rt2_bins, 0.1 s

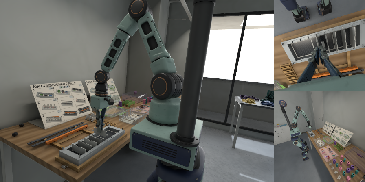R 367 7 856, 1 0 -100, 0 100 0, 2. Base. Camera -138 610 1211, 44 -88 -17, -88 -46 8

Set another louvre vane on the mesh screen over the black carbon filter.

0 127 128 127 128 128 128 255 128 128 128
